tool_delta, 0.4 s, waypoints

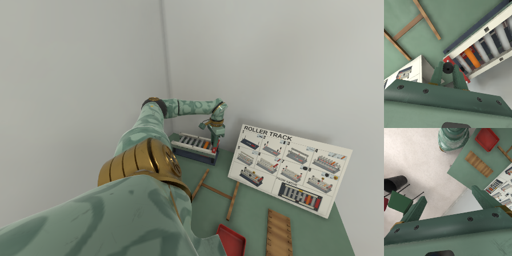R 351 86 -144, 0 100 0, -31 0 95, 110. L 121 443 557, 0 100 -1, -27 1 96, 23. Base. Head 72 32. Camera 1405, 0 53 85, 100 0 0

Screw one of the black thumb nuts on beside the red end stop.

R500500500 L494500507499500500477 B500500500 E500500
